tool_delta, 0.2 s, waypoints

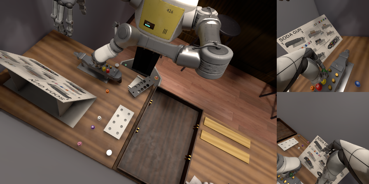R -152 392 449, 0 100 0, -35 0 -94, 104, tips 9 -10 133, 25 112 135, 7 113 135, -11 113 131. L -81 626 451, -11 98 18, 83 -1 56, 2, tips 17 -39 134, 17 -65 135, 7 -49 68, -11 -47 60. Base. Camera 766, 17 89 42, 98 -19 0

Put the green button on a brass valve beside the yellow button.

R500500500500500500500 L497501513500500500498t503470486i506530485m500500500r500500500 B500500500
